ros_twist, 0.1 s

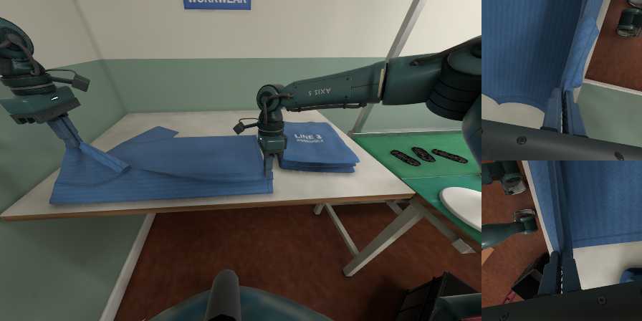R 469 -114 76, -19 0 -98, 98 0 -19, 4. L 499 391 187, -1 0 -100, -100 0 1, 4. Base. Head -4 38. Camera 115 -6 400, 79 -6 -61, -8 -100 0

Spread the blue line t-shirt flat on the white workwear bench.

right_twist: {linear: {x: 0.048, y: 0.008, z: -0.011}, angular: {x: -0.03, y: 0.17, z: 0.02}}
right_gripper: {position: 0.000}
left_twist: {linear: {x: 0.117, y: 0.001, z: -0.055}, angular: {x: 0.00, y: 0.00, z: 0.00}}
left_gripper: {position: 0.006}
cmd_vel: {linear: {x: 0.000, y: 0.000}, angular: {z: 0.00}}
head: {pan: 0.00, tilt: 0.00}
